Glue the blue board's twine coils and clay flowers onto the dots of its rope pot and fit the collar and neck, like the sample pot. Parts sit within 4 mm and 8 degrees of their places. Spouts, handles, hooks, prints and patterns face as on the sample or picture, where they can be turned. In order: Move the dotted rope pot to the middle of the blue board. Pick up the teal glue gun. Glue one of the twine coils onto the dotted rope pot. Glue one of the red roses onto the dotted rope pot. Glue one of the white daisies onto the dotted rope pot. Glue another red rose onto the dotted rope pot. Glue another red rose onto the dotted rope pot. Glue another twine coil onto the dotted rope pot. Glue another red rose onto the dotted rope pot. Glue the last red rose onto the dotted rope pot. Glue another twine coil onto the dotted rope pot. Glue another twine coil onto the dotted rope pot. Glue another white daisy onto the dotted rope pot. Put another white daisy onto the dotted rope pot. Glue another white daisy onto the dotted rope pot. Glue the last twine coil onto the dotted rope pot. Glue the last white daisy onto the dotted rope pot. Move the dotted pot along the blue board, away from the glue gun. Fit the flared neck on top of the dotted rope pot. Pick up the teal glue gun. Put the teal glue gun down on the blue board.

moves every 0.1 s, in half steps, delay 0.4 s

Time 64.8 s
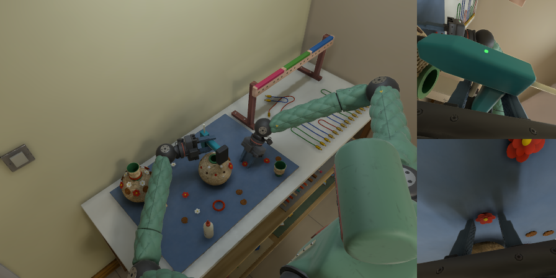C549 R536825487461586469562499421037e668715489 L501770477596500527496401514047e442779335

R499496497500500500497
hold
hold
hold
R499490497 L499496497500500500503
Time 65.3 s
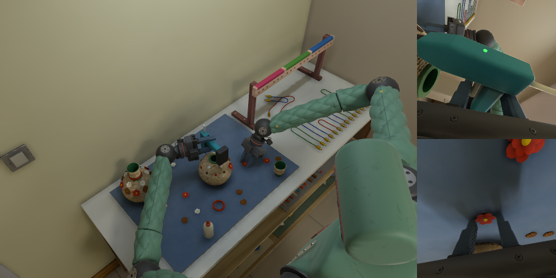C549 R535825486461587469562500421031e667715489 L501770476596500527496401514044e442779335

R496476498496500498500
R490462502492500494500
R480452504484500487500e454492515 L501496498500500500497
R463450506476498481500 L500490496
R448448510471498477500 L498478490
R438450512470500476500 L496466478500500500496e487488498
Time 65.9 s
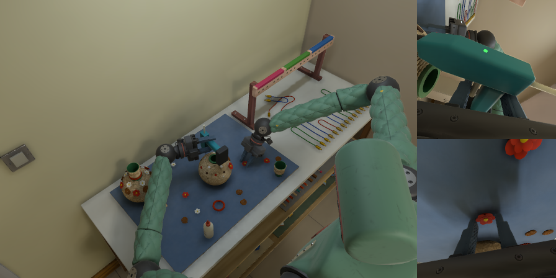C549 R535823486461587468562499421031e667715489 L501770476596500527496401514048e442779335

R433450513470500476500 L496458460500500500490e479488480
R434456512470500476500 L492460440e474494462
R432458511471500474500 L489466423501500498503e473502446
R431458512471500474500 L488472416
R429460512470498476500 L488480418
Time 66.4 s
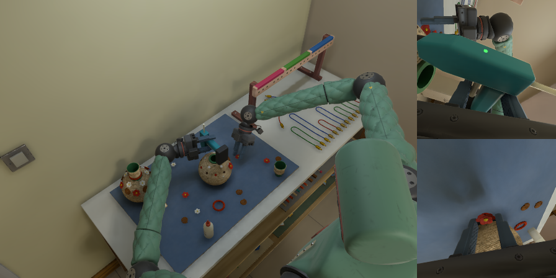C549 R525811489475583450560473425031e652712493 L501766475596500527497401514046e440778334

R430464510470500476500 L489486432
R428466509468500475500e355526485 L493490447
R431470503470500476500 L496492467
R437476493472500479500 L499492484
R452486485478500482500
